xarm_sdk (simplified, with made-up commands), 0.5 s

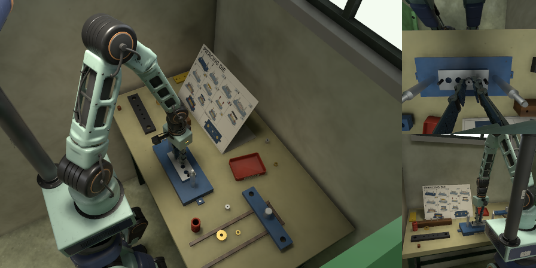R 345 96 78, 1 0 -100, -25 97 0, 19. Base. Camera 91 -506 1099, 30 52 -80, 88 -48 2
arm.set_servo_cartesian([345.4, 95.9, 77.7, 179.9, 0.4, -165.7])
arm.set_gripper_position(117)
base.move(0.0, 0.0, 0.0)

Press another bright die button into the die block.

arm.set_servo_cartesian([344.3, 95.2, 85.3, 180.0, 0.3, -165.7])
arm.set_gripper_position(134)
